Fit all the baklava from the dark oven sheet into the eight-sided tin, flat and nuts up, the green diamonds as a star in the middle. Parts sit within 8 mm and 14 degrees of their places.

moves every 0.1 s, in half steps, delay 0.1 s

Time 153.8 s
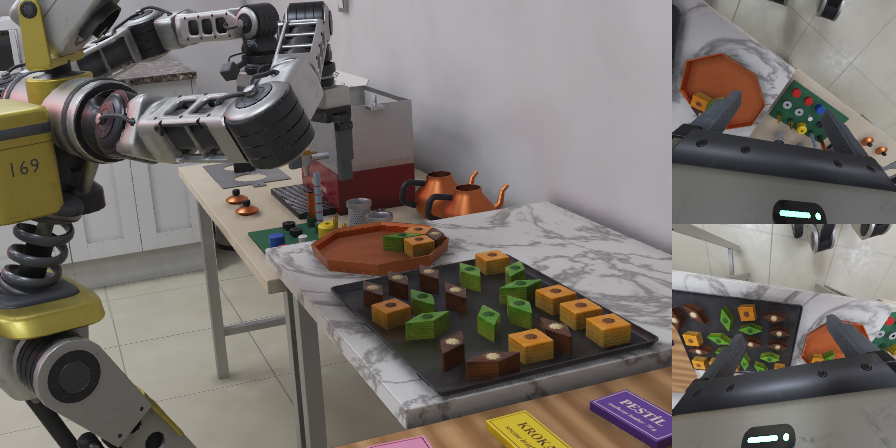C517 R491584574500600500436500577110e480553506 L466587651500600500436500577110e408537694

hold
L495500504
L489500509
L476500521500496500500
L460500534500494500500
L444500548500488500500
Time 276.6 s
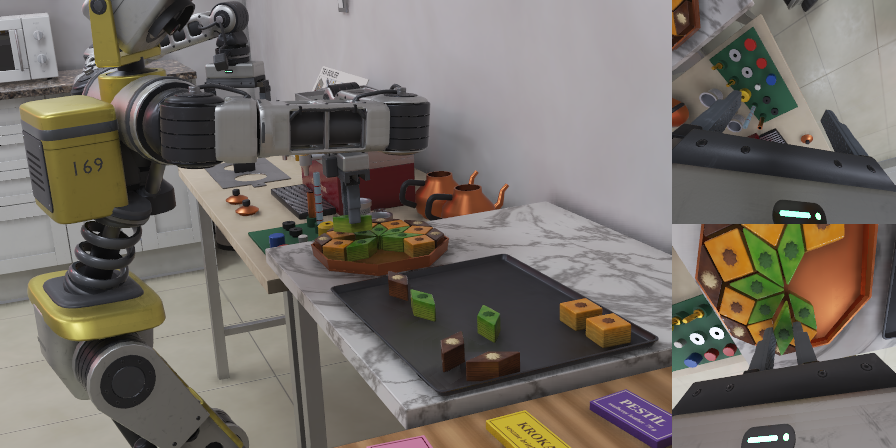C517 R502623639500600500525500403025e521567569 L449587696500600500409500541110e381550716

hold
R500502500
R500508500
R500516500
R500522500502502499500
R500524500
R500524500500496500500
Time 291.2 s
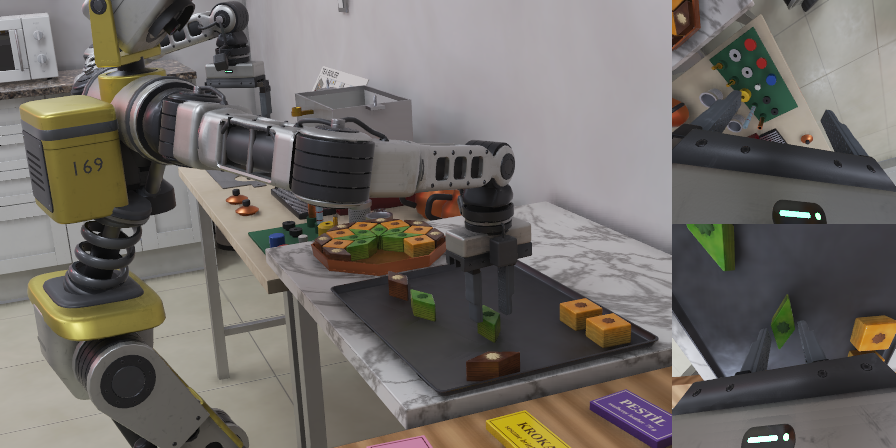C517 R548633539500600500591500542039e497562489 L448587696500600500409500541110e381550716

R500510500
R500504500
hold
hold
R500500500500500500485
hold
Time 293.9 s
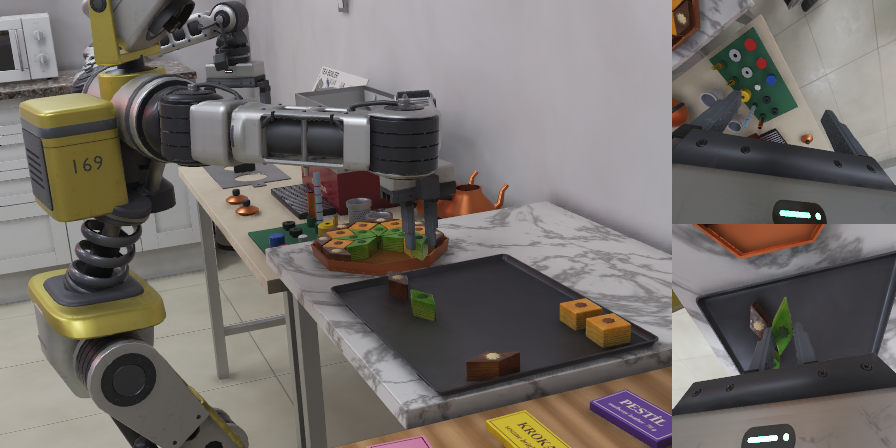C517 R527621591500600499594500535025e520563519 L448587696500600500409500541110e381550716

R459502607502506499500
R460508603500504500500
R464510592500504500500
R471514577502504499500
R480514551
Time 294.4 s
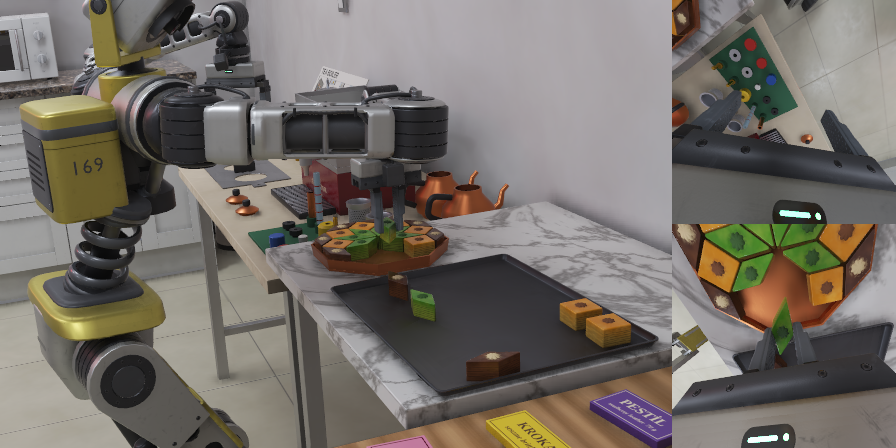C517 R516623620500600499595500530025e525565551 L448587696500600500409500541110e381550716

R487510531
R494504513500502500500
hold
R500500500
hold
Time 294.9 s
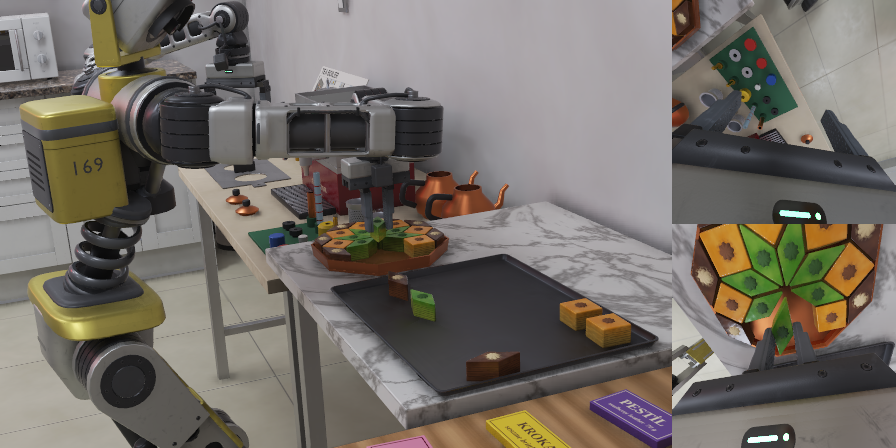C517 R513624626500600500596500529025e524566555 L448587696500600500409500541110e381550716

R500502500
R500510500
R502522499
R500530500
R500532500
R498530501
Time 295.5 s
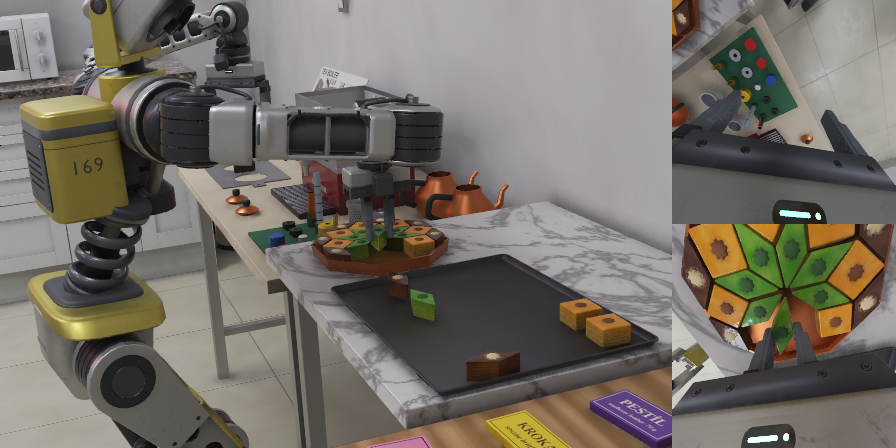C517 R513630626500600500596500529025e524569555 L448587696500600500409500541110e381550716

R498526501500496500500
R499518503
R499512503
R498506501500498500500
hold
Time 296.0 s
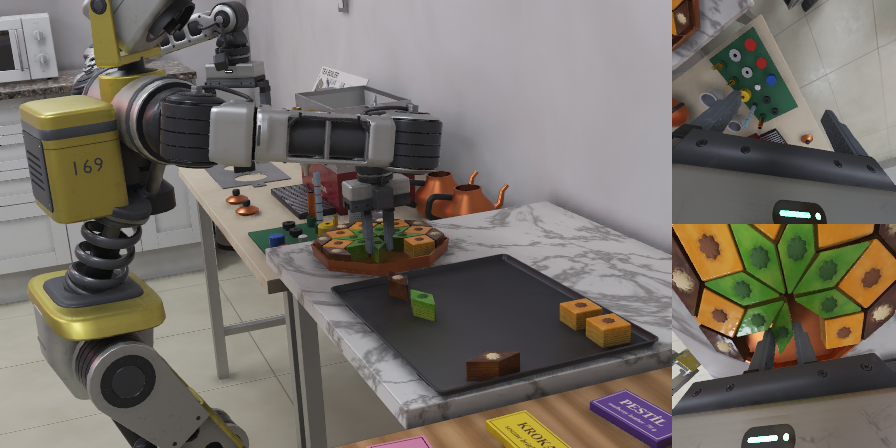C517 R513635626500600500595500531025e524571556 L448587696500600500409500541110e381550716

hold
hold
R500500500501500502513
hold
hold
hold
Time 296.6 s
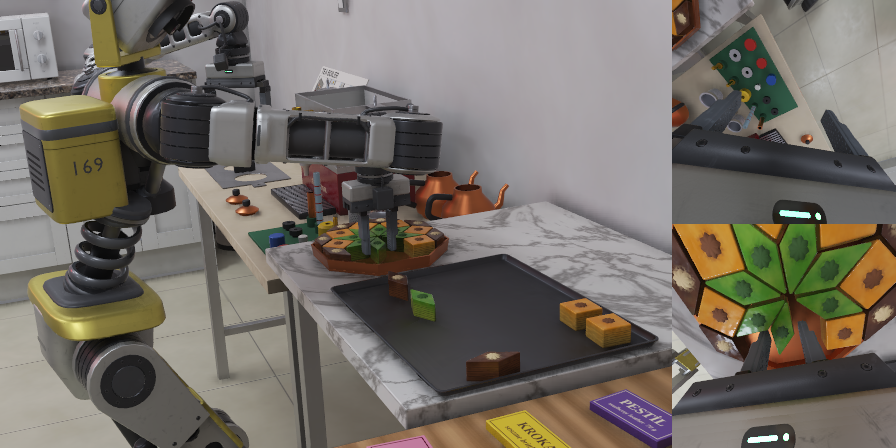C517 R513635626500600500595500532038e524571555 L448587696500600500409500541110e381550716

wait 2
R500490500
R502478499
R501460493
R504450483500502500500
R510450459500508500500
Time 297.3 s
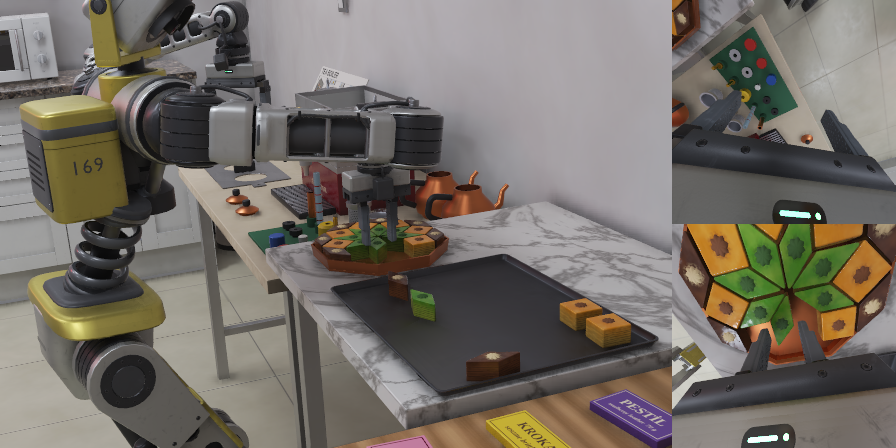C517 R513627625500600500595500531038e524568553 L448587696500600500409500541110e381550716

R517458430500514500500
R522472409500520500500e499476408
R524484400500528500500
R525492395500532500500
R524498393498532501500
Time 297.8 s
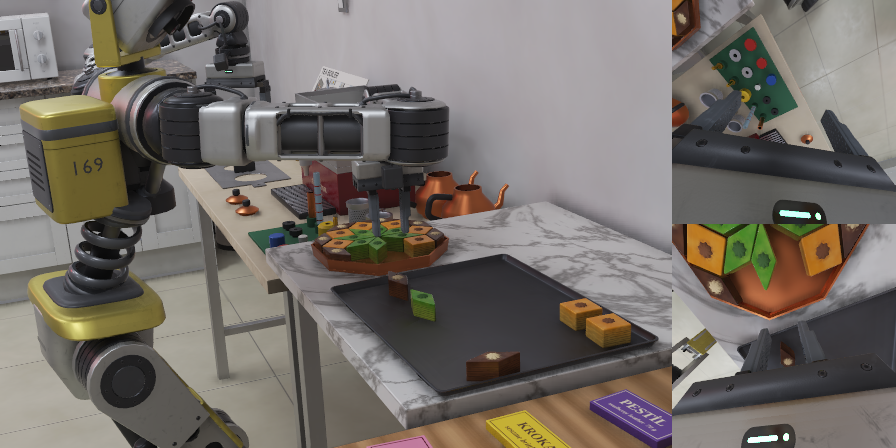C517 R519620602500600501599500511038e523563529 L448587696500600500409500541110e381550716

R524502393498532501500
R526502394498532501500
R526500394500534500500
R526500394500534500500
R525500395498532501500
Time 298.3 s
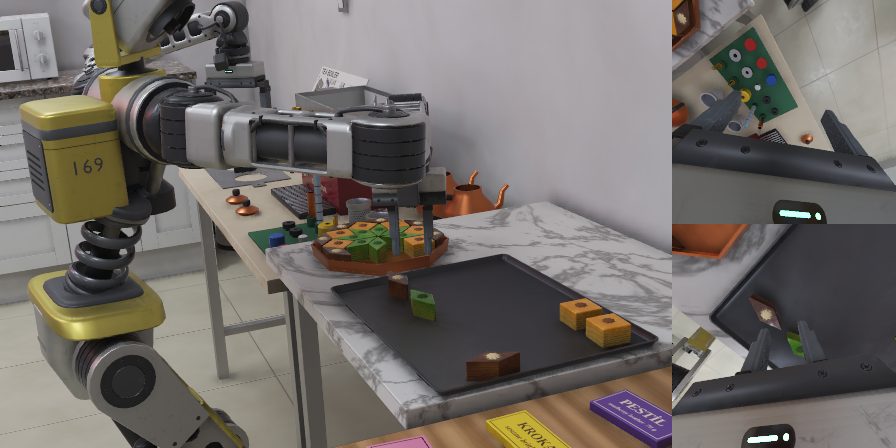C517 R525620576500600501599500483038e514563507 L449587696500600500409500541110e381550716

R525500395498532501500
R526500394498532501500
R526500393500532500500
R526500394500532500500
R525500395497532499500
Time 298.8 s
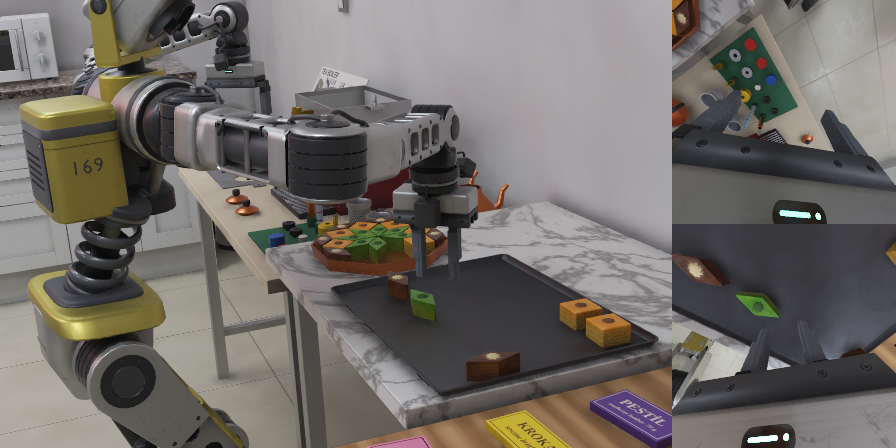C517 R532620545500600501588501452038e492560485 L448587696500600500409500541110e381550716

R525500395497532499500
R526502394500532500500
R526506394500532500500e453498476
R523510398500532500500e465502482
R520514412500528500500e471500488
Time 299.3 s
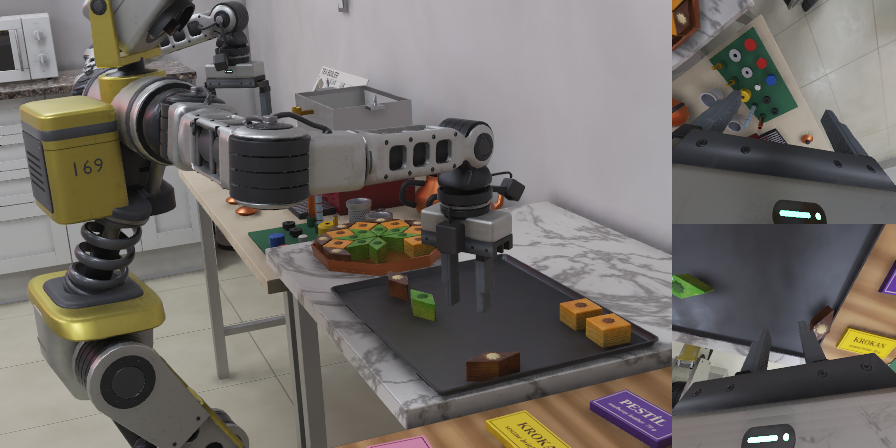C517 R539621517500600501570501429038e479559478 L448587696500600500409500541110e381551716

R516518429500522500500e484498493
R511518452497516499500
R508512471497510499500
hold
R500502496
